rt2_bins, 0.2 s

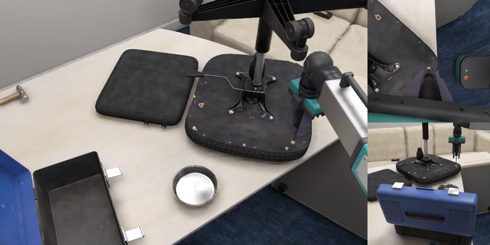R 683 -280 151, 0 0 -100, -98 21 0, 32. Camera 239 413 1070, 56 -33 -76, -54 -84 -3

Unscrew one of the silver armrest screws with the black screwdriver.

0 128 128 128 128 128 196 255
